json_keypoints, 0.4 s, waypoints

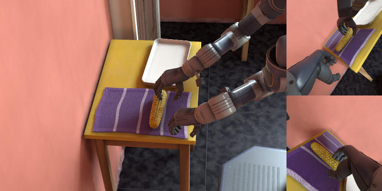R 468 38 807, 16 2 -99, 97 20 17, 42, tips 15 19 124, 21 76 125, 4 76 125, -13 76 122, -27 78 109. L 374 216 830, 8 -1 -100, -94 33 -8, 36, tips 15 -21 124, 21 -72 125, 4 -72 125, -12 -73 122, -28 -75 109. Base. Camera 224 1228 2008, 20 -69 -70, -97 -21 -7
{"right": {"points": [447.8, 35.6, 925.3, 437.6, 32.3, 801.8, 497.4, 44.4, 812.1], "thumb": [15.5, 18.6, 123.9], "index": [21.0, 75.5, 125.4], "middle": [3.9, 75.5, 125.0], "ring": [-12.7, 75.7, 121.8], "little": [-27.1, 77.7, 109.4]}, "left": {"points": [364.0, 217.1, 949.7, 347.8, 225.7, 827.9, 400.5, 206.9, 832.5], "thumb": [15.0, -21.4, 124.3], "index": [21.0, -72.4, 125.2], "middle": [4.2, -72.5, 125.2], "ring": [-12.4, -72.8, 121.7], "little": [-27.9, -75.1, 108.9]}, "base": [0.0, 0.0, 0.000]}

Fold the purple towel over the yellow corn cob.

{"right": {"points": [396.5, -20.0, 908.7, 380.9, -26.6, 786.6, 432.9, -5.0, 791.9], "thumb": [15.5, 23.5, 123.0], "index": [21.0, 71.4, 124.4], "middle": [3.9, 73.4, 124.9], "ring": [-12.6, 73.6, 121.7], "little": [-27.1, 74.7, 109.4]}, "left": {"points": [379.4, 145.2, 911.2, 362.5, 150.8, 789.3, 415.8, 134.8, 794.0], "thumb": [15.1, -21.5, 124.4], "index": [20.9, -71.9, 125.7], "middle": [4.1, -73.3, 125.3], "ring": [-12.5, -73.5, 121.6], "little": [-28.0, -75.4, 108.7]}, "base": [-0.7, -0.1, 0.000]}
